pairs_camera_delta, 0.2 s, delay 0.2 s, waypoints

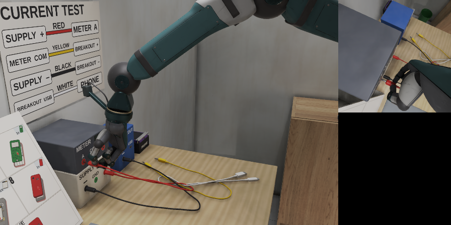R -181 137 798, -53 83 -20, 37 44 82, 1, tips 17 34 107, 19 56 109, 7 45 63. Base. Camera 1330, 0 -94 -33

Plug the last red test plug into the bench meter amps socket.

position x=-8 y=-1 z=+2 rotation rx=+0.0 ry=-0.8 rz=+0.5 grip=-1 thumb thumb_x=+2 thumb_y=+17 thumb_z=-11 index index_x=+4 index_y=-17 index_z=-13 middle middle_x=+0 middle_y=-1 middle_z=+1
